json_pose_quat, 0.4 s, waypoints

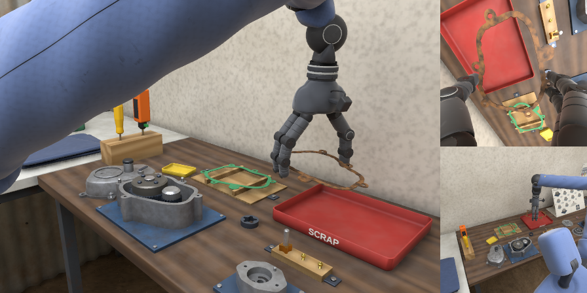R 734 -466 962, 0 2 -100, -83 56 1, 133, tips 0 -79 177, 15 77 179, -15 75 179. Camera 17 -756 1238, 76 57 -31, 60 -80 0
{"arm": {"position": [0.734, -0.466, 0.962], "rotation": [0.002, -0.467, 0.884, 0.008], "gripper": 0.133, "thumb": [0.000, -0.079, 0.177], "index": [0.015, 0.077, 0.179], "middle": [-0.015, 0.075, 0.179]}}

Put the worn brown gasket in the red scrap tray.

{"arm": {"position": [0.778, -0.537, 0.934], "rotation": [0.003, -0.415, 0.910, 0.001], "gripper": 0.118, "thumb": [0.000, -0.072, 0.179], "index": [0.015, 0.071, 0.180], "middle": [-0.015, 0.070, 0.180]}}
